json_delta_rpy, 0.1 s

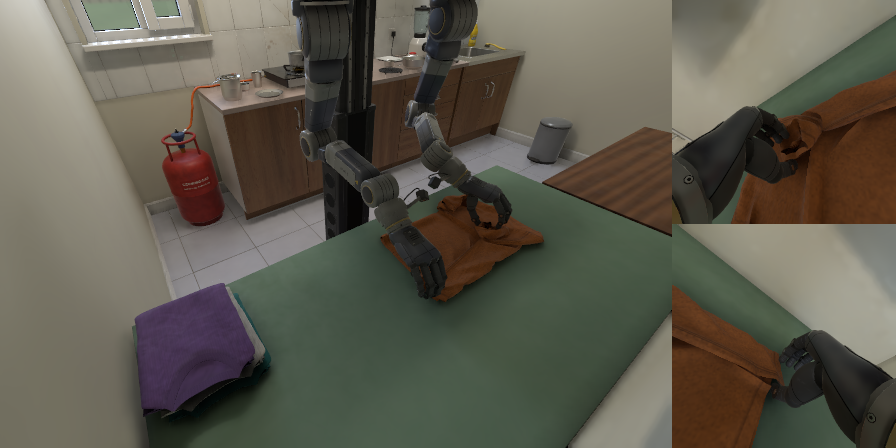R 463 -206 822, 31 -2 -95, 95 -7 31, 35, tips 15 22 124, 21 72 125, 4 73 125, -13 73 122, -28 75 109. L 414 96 828, 37 13 -92, -87 -29 -39, 35, tips 15 -22 124, 21 -72 125, 4 -72 125, -13 -72 122, -27 -75 110. Base. Camera 733 -627 1354, -66 44 -61, 57 82 -2

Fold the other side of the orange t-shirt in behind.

{"right": {"position": {"x": 0.0, "y": -1.0, "z": 5.0}, "rotation": {"roll": 0.0, "pitch": 0.5, "yaw": 0.0}, "grip": 0.45, "thumb": {"thumb_x": 0.0, "thumb_y": -1.0, "thumb_z": 0.0}, "index": {"index_x": 0.0, "index_y": 1.0, "index_z": 0.0}, "middle": {"middle_x": 0.0, "middle_y": 0.9, "middle_z": 0.0}, "ring": {"ring_x": 0.0, "ring_y": 0.9, "ring_z": 0.0}}, "left": {"position": {"x": -1.0, "y": -0.1, "z": 5.0}, "grip": 0.40, "thumb": {"thumb_x": 0.0, "thumb_y": 1.0, "thumb_z": 0.0}, "index": {"index_x": 0.0, "index_y": -0.9, "index_z": 0.0}, "ring": {"ring_x": 0.0, "ring_y": -1.0, "ring_z": 0.0}}}
